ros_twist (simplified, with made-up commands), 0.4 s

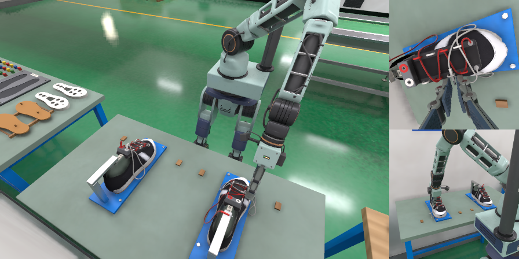R 537 249 112, 45 -1 -89, -89 1 -45, 12. Base. Camera 892 206 698, -64 -30 -71, -44 90 2

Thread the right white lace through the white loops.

twist: {linear: {x: 0.000, y: 0.000, z: -0.001}, angular: {x: 0.00, y: 0.00, z: 0.00}}
gripper: {position: 0.000}
cmd_vel: {linear: {x: 0.000, y: 0.000}, angular: {z: 0.000}}
